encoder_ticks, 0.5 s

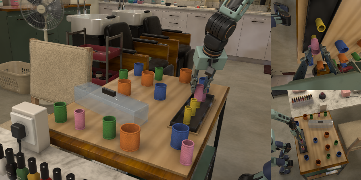R joints 19 18 33 137 -65 40 129, 403 -48 95, 21 -41 -89, 87 49 -2, 31. Torso joints 305. Base. Camera 231 885 443, 40 -84 -37, -90 -44 4
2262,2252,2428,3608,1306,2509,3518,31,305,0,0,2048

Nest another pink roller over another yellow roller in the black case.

2248,2316,2413,3615,1205,2505,3621,0,305,0,0,2048
